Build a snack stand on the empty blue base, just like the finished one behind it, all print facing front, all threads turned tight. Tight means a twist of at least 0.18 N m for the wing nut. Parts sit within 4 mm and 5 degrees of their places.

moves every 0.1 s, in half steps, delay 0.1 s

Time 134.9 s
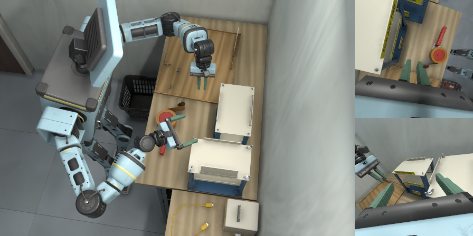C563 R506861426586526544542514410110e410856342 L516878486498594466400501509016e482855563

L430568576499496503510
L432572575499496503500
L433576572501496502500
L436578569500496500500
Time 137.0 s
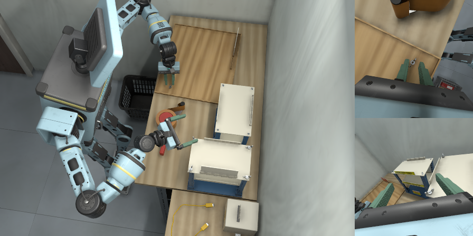C563 R506861426586526544542514410110e410856342 L477936528500594466400499498026e440870613

L500530500e505504496
L500526500
L502520499
L500512500
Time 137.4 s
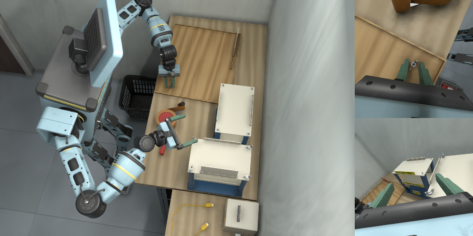C563 R506861426586526544542513410110e410856342 L478942528501594466400500497026e441872612

hold
L500504500502500499474
hold
hold
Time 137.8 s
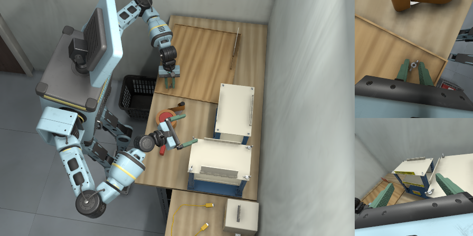C563 R506861426586526544542513410110e410856342 L477943528501594466400500497020e441872612

hold
hold
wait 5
R500476500 L501494502
R500452500 L503480501500500500500
